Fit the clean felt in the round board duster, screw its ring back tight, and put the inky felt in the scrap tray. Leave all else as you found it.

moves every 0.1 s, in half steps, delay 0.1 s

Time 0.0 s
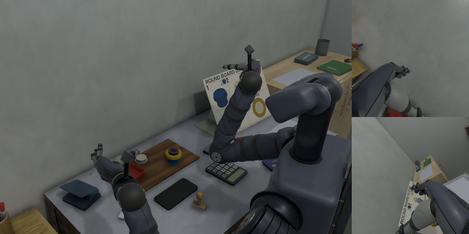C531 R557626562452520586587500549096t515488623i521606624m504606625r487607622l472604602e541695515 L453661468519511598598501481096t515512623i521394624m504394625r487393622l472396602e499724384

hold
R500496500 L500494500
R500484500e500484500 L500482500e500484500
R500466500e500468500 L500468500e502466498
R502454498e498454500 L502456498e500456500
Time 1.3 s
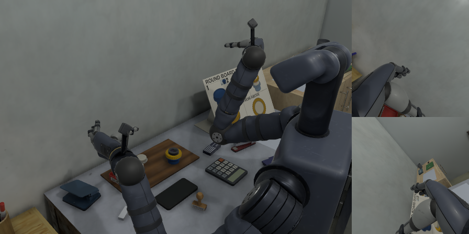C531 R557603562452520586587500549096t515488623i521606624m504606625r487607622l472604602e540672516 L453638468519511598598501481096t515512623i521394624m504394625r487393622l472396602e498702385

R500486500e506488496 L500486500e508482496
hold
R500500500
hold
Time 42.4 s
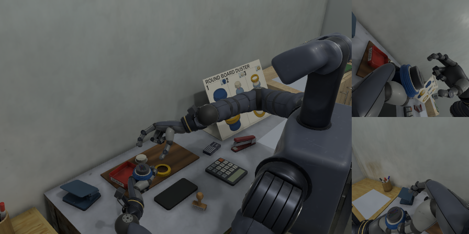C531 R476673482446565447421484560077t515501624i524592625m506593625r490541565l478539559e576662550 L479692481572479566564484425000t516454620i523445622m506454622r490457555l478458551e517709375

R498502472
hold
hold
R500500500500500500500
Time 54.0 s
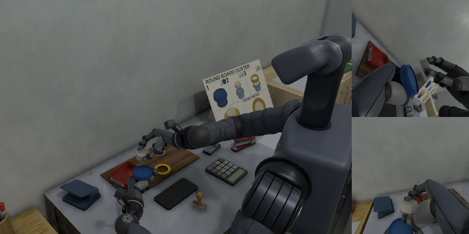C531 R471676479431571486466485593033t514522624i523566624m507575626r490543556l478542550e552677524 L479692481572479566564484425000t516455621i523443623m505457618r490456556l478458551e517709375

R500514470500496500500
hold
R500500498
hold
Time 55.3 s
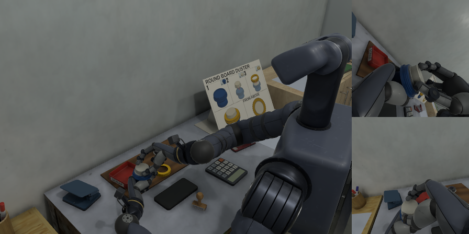C531 R470682473428567483465485592033t514522624i523566624m507575626r490543556l478542550e554681522 L479692481572479566564484425000t516455621i523443623m505457618r490456556l478458551e517709375

hold
hold
Rt500513498
Rt500514497i500499500m499488496
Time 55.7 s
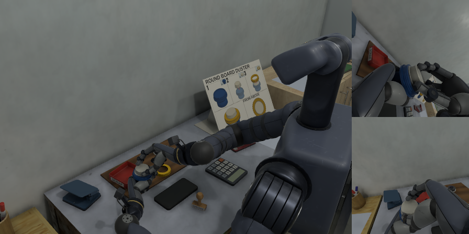C531 R470682473428567483465486592033t515522624i524566624m507575626r490543556l478542550e554681522 L479692481572479566564484425000t516455621i523443623m505457618r490456556l478458551e517709375

Rt500511497m499490497
R500500500t500504499m500497499
Rt499499500i500501500m501501500
Rt499497500i500503500m501502500
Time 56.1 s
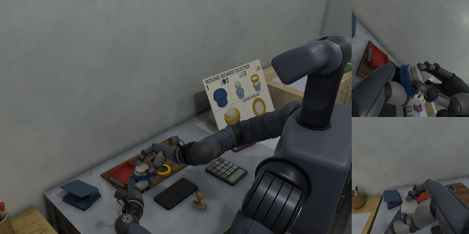C531 R470682473428567483465485592033t516522624i524566625m506576626r490543556l478542550e554681522 L479692481572479566564484425000t516455621i523443623m505457618r490456556l478458551e517709375

Rt499496500i500504500m500503500
R502500500t499495500i500505500m500504500
Rt499486500i500514501m500510500r500500503l500498504
Rt500481500i500525500m500517499r500499504l501497504
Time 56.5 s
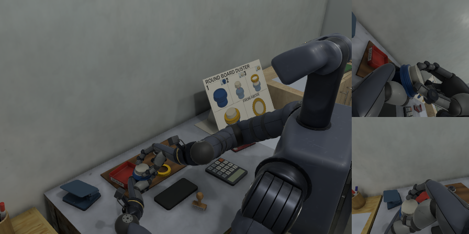C531 R471682473428567483465485592040t515519624i524570625m507579626r490543556l478542550e554681522 L479692481572479566564485425000t516455621i523443623m505457618r490456556l478458551e517709375

Rt500481500i500525500m499517499r500498507l500499504
Ri500515500m499510500r500499504l500500502
Ri500505500m499503500r500500504l500500502
Rr500500502
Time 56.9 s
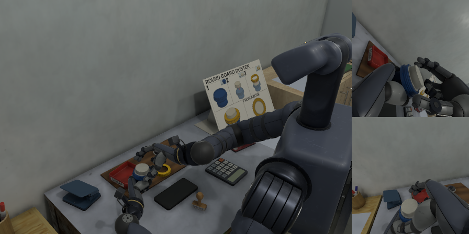C531 R471682473428567483465485592085t515497624i524597625m506597626r490541562l478540555e554681522 L479692481572479566564484425000t516455621i523443623m505457618r490456556l478458551e517709375

Rr500500502l501500502
Rr500500502
R500498500r500500502l500500502
R502494500
R508488504500498500500r500499501
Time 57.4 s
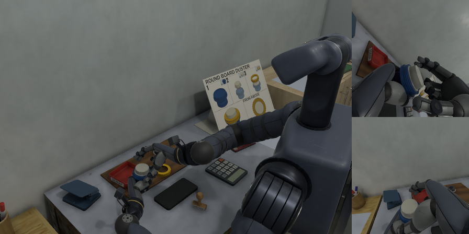C531 R471682473428567483465485592085t515497624i524597625m506597625r490541566l478540558e554681522 L479692481572479566564484425000t516455621i523443623m505457618r490456556l478458551e517709375

R521474521504494498500l501500501e510482529
R530462544508488492500e523468553
R530478574515474485500e555458583
R524508598521462477500l500499501e588450601
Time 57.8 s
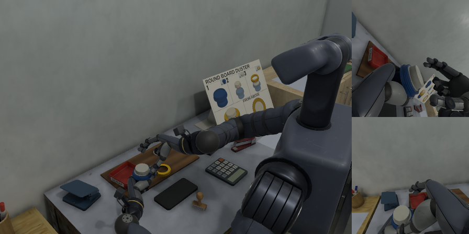C531 R476676482434573480454482587085t515497624i524597625m506597625r490540566l479540559e560675533 L479692481572479566564484425000t516455621i523443623m505457618r490456556l478458551e517709375

R518534601528454474500e601446596
R513550593530450472500e596446578
R509560587530450470500e581448559
R507566583530450470500e562450542
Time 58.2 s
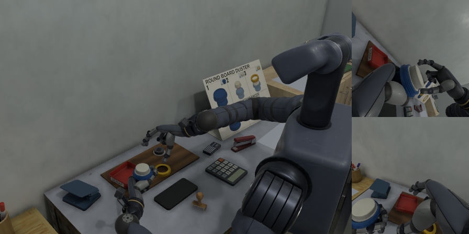C531 R480687503459589479423479560085t515497624i524597625m506597625r490540566l478539560e580664551 L479692481572479566564484425000t516455621i523443623m505457618r490456556l478458551e517709375

R507568581530450472500e544454531
R507568581528450472500
R508568577528452472500
R506566568528454474500
